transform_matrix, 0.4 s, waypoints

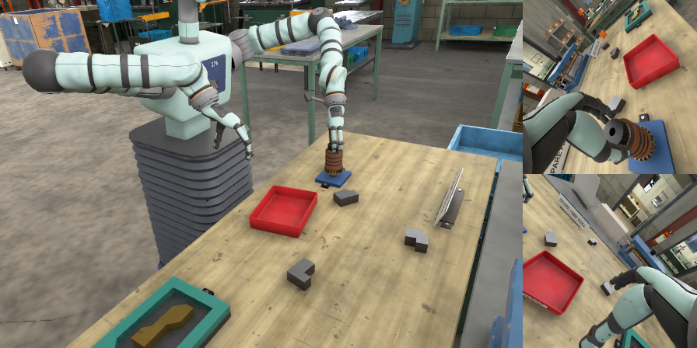R 450 -307 227, 0 0 -100, 100 0 0, 81, tips 13 -10 103, 18 89 104, 3 90 105. L 552 38 116, 0 1 -100, -59 80 1, 46, tips 13 -10 104, 18 -69 105, 3 -69 105. Base. Camera 970 -909 594, -52 71 -48, 82 56 -6
right matrix: -0.001 1.000 -0.002 0.450 1.000 0.001 0.001 -0.307 0.001 -0.002 -1.000 0.227; gripper: 0.081; thumb: 0.013 -0.010 0.103; index: 0.018 0.089 0.104; middle: 0.003 0.090 0.105
left matrix: -0.804 -0.594 0.000 0.552 -0.594 0.804 0.008 0.038 -0.005 0.007 -1.000 0.116; gripper: 0.046; thumb: 0.013 -0.010 0.104; index: 0.018 -0.069 0.105; middle: 0.003 -0.069 0.105
base: 0.000 0.000 0.000

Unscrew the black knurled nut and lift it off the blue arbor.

right matrix: -0.001 1.000 -0.002 0.450 1.000 0.001 0.001 -0.306 0.001 -0.002 -1.000 0.227
left matrix: -0.982 0.187 -0.002 0.553 0.187 0.982 0.008 0.041 0.003 0.007 -1.000 0.115; gripper: 0.045; thumb: 0.013 -0.012 0.104; index: 0.018 -0.067 0.105; middle: 0.003 -0.067 0.105
